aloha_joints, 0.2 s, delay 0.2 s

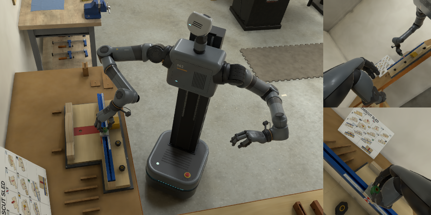R joints 28 79 -40 131 38 -94 103, 518 -320 143, 2 -1 -100, 69 -73 2, 19, tips 16 30 123, 25 66 124, 6 64 123, -14 42 56. L joints -36 45 45 127 133 -69 -61, 367 343 206, 38 -55 -74, -43 61 -67, 49, tips 17 -14 123, 27 -79 124, 6 -79 124, -13 -40 67. Torso joints 650. Base. Camera 1444 260 1454, -66 -20 -72, -37 92 8
[-0.636, 0.788, 0.792, 2.223, 2.313, -1.203, -1.070, 0.51, 0.017, -0.014, 0.123, 0.027, -0.079, 0.124, 0.006, -0.079, 0.124, -0.013, -0.040, 0.067, 0.493, 1.372, -0.694, 2.290, 0.666, -1.643, 1.792, 0.20, 0.016, 0.030, 0.123, 0.025, 0.066, 0.124, 0.006, 0.064, 0.123, -0.014, 0.042, 0.056, 0.650, 0.000, 0.000, 0.000]

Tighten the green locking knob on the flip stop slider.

[-0.636, 0.786, 0.790, 2.223, 2.312, -1.203, -1.074, 0.51, 0.017, -0.014, 0.123, 0.026, -0.079, 0.125, 0.006, -0.079, 0.124, -0.013, -0.040, 0.067, 0.604, 1.232, -0.760, 2.206, 0.687, -1.913, 2.036, 0.04, 0.022, 0.056, 0.113, 0.024, 0.050, 0.119, 0.006, 0.053, 0.119, -0.013, 0.042, 0.057, 0.651, 0.000, 0.000, 0.000]
